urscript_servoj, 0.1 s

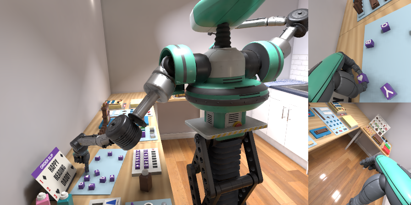R joints -3 125 28 121 105 -62 48, 414 -241 526, 0 0 -100, 100 0 0, 96, tips 15 -12 123, 21 106 124, 4 106 125, -13 107 122, -28 104 102. L joints -33 44 29 79 76 -40 -36, 285 602 37, 0 0 -100, -99 -10 0, 9, tips 15 -30 124, 16 -64 125, 7 -43 70, -10 -41 62, -21 -40 57. Torso joints 455. Base. Camera -696 509 606, 93 -28 -25, -30 -95 -5
servoj([-0.0576, 2.1733, 0.4857, 2.1175, 1.8281, -1.0902, 0.8291]) # right
rq_move(0) # right
set_thumb([0.015, -0.012, 0.123]) # right
set_index([0.021, 0.106, 0.124]) # right
set_middle([0.004, 0.106, 0.125]) # right
set_ring([-0.013, 0.107, 0.122]) # right
set_little([-0.028, 0.104, 0.102]) # right
servoj([-0.5737, 0.7667, 0.5025, 1.3872, 1.3252, -0.6925, -0.6325]) # left
rq_move(232) # left
set_thumb([0.015, -0.030, 0.124]) # left
set_index([0.016, -0.064, 0.125]) # left
set_middle([0.007, -0.043, 0.070]) # left
set_ring([-0.010, -0.041, 0.062]) # left
set_little([-0.021, -0.040, 0.057]) # left
set_torso([0.455])
set_base([0.000, 0.000, 0.0000])

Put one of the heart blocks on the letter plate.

servoj([-0.0566, 2.1720, 0.4848, 2.1179, 1.8276, -1.0906, 0.8286]) # right
servoj([-0.6430, 0.7712, 0.5518, 1.4991, 1.2538, -0.7085, -0.4922]) # left
rq_move(255) # left
set_thumb([0.016, -0.040, 0.122]) # left
set_index([0.017, -0.053, 0.123]) # left
set_middle([0.007, -0.043, 0.067]) # left
set_ring([-0.010, -0.041, 0.059]) # left
set_little([-0.020, -0.039, 0.055]) # left
set_base([0.000, 0.000, 0.0003])
